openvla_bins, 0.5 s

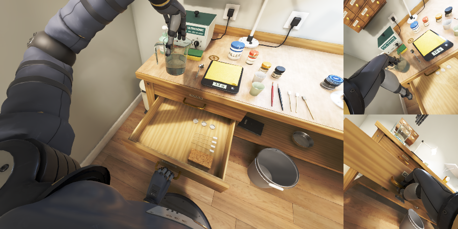R -38 258 622, 29 -8 95, 28 -95 -17, 0, tips 15 47 122, 20 53 126, 4 46 124, -12 48 120, -28 58 109. L 13 -233 450, 0 60 80, -42 72 -55, 96, tips 15 12 123, 21 -106 124, 4 -106 125, -13 -107 122, -28 -104 102. Camera 672, 0 -61 -79

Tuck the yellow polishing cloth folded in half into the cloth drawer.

128 128 128 128 128 128 0 128 128 128 128 128 128 128 128 128 128 128 128 128 128 128 213 140 165 128 128 128 255 128 128 128 128 128 128 128 128 128 128 128 128 128 128 128
